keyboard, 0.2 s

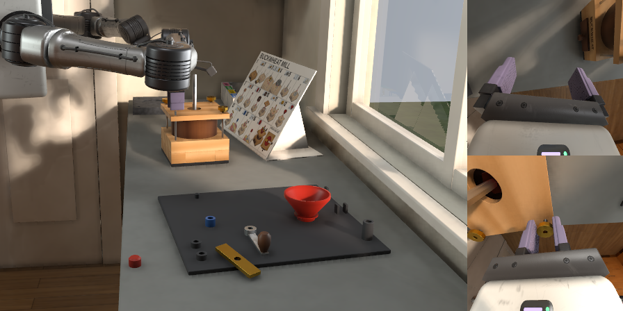R -154 384 1699, 0 100 -1, 27 -1 -96, 27. L -233 363 2020, 50 87 -6, -11 0 -99, 94. Base. Camera 563, 1 30 95, 100 -2 0

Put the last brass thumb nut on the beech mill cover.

R> f4 x27
